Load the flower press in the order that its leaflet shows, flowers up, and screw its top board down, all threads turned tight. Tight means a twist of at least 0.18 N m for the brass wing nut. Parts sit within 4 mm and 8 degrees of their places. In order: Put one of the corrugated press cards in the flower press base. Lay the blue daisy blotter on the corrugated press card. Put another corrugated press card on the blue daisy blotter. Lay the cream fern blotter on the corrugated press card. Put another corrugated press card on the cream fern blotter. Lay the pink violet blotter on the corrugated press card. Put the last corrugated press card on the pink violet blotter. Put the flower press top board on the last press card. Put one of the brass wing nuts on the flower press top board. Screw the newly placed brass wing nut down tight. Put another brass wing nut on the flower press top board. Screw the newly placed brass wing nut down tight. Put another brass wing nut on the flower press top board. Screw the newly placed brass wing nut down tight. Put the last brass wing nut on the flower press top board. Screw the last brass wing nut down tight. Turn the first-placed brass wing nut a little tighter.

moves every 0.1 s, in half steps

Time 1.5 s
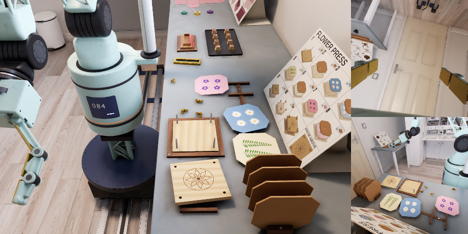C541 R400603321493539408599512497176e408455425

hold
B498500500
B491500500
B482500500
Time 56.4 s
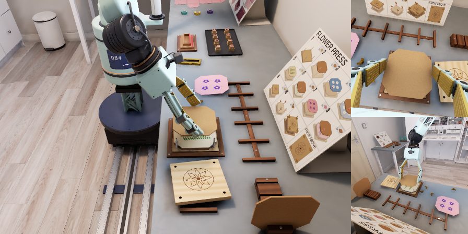C541 R509643420554584500500500400138e444485498

R500512500499502496500
R500524500
R500532498499500496500
R500530500
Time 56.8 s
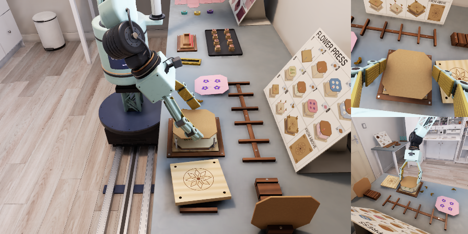C541 R509647420556583499499500400138e443488495

R500526500
R500524502
R500524500
R500522500
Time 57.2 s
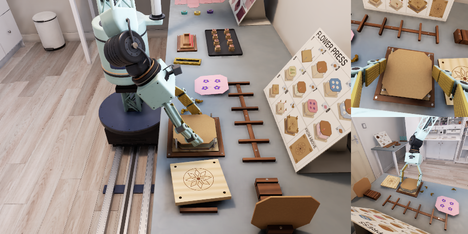C541 R509653420556583499499500400138e444491492

R500516500
R500510500
R500506500
R500504500500500500513
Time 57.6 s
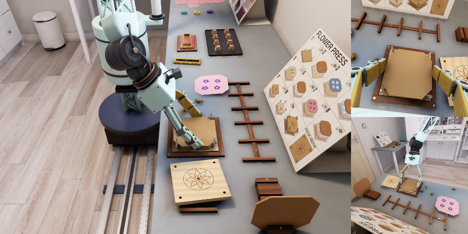C541 R509655420556583499499500400138e444493491

hold
hold
hold
hold
hold
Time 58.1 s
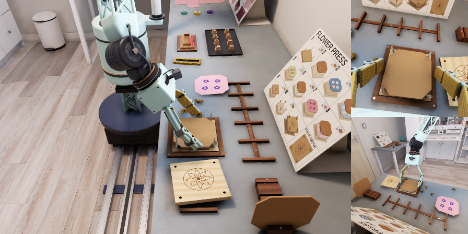C541 R509656420556583499499500400152e444493491

R504486520
R510472541500502498500
R515462562
R515466576500500498500
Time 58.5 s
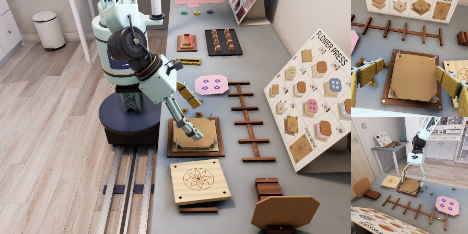C541 R510651427557582498498499400152e445486497

R520470588500500498500
R522478598502500498500
R523484602502500498500
R521488602
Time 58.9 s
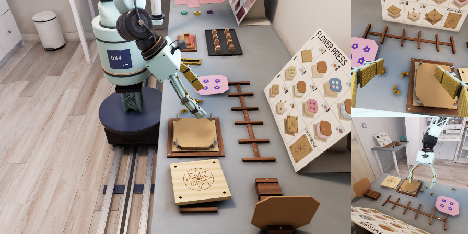C541 R515646448559581496496497400152e447475509

R523492602
R524496599504500499500
R525500601
R525504601504498499500
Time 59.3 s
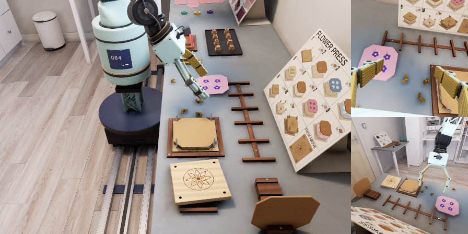C541 R519644470559581495495497400152e452468519

R525508601
R526512599506498499500
R523514583
R519516563
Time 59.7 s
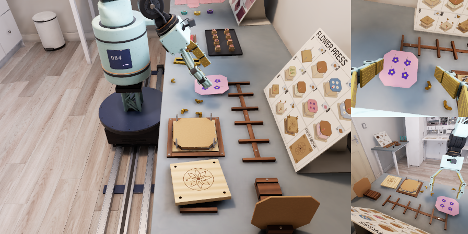C541 R524647490559581495494498400152e459466525

R513512542
R507508523
R504502507
hold
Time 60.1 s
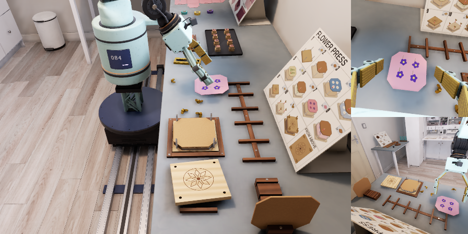C541 R526648496559580496495499400152e462466526

R500500500
hold
R500504500
R506518499
